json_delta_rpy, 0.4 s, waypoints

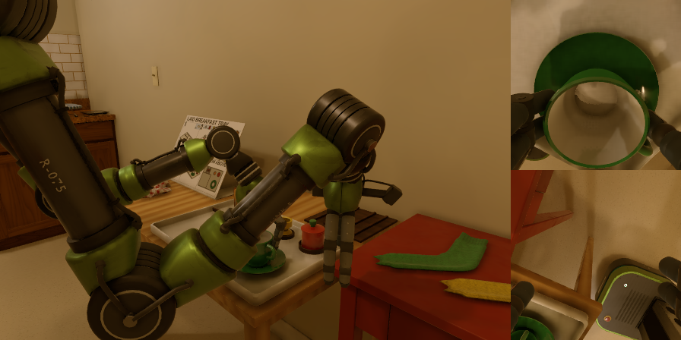R 462 -421 911, 0 0 -100, -89 -46 0, 106, tips 0 -62 145, 12 61 147, -12 61 146. L 526 -174 831, 0 0 -100, 42 -91 0, 68, tips 0 44 145, 12 -40 146, -12 -41 147. Base. Camera -1 -675 1201, 70 66 -27, 68 -73 -2

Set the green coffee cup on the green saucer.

{"right": {"position": {"x": 0.0, "y": -0.1, "z": 0.0}, "thumb": {"thumb_x": 0.0, "thumb_y": -0.7, "thumb_z": -0.1}, "index": {"index_x": 0.0, "index_y": 0.3, "index_z": -0.1}, "middle": {"middle_x": 0.0, "middle_y": 0.5, "middle_z": -0.2}}, "left": {"position": {"x": -0.1, "y": -0.5, "z": -9.4}, "grip": 0.42, "thumb": {"thumb_x": 0.0, "thumb_y": -11.0, "thumb_z": -0.7}, "index": {"index_x": 0.0, "index_y": 10.6, "index_z": -1.0}, "middle": {"middle_x": 0.0, "middle_y": 9.2, "middle_z": -0.9}}, "base": {"forward": 0.0, "left": 0.2, "turn_left": 0.0}}
